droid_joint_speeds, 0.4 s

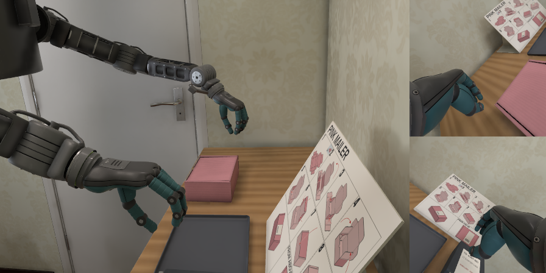R joints 82 97 -122 111 -29 -26 120, 469 -532 1004, 42 -8 -90, 89 -16 43, 37, tips 15 21 124, 21 73 125, 4 73 125, -13 74 122. L joints 59 24 -73 66 60 -40 5, 680 72 970, 6 -4 -100, -80 59 -8, 6, tips 14 -36 124, 21 -57 126, 4 -58 125, -13 -59 122. Torso joints 658. Base. Camera 518 -1022 1283, 5 96 -28, 99 -8 -7

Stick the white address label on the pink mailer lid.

[0.00, -0.01, 0.00, -0.01, 0.00, 0.00, 0.00, 0.61, 0.000, 0.000, 0.000, 0.000, 0.000, 0.000, 0.000, 0.000, 0.000, 0.000, 0.000, 0.000, 0.01, -0.01, 0.00, -0.01, 0.01, 0.00, -0.01, 0.92, 0.000, 0.000, 0.000, 0.000, 0.000, 0.000, 0.000, 0.000, 0.000, 0.000, 0.000, 0.000, 0.000, -0.096, 0.027, -0.206]
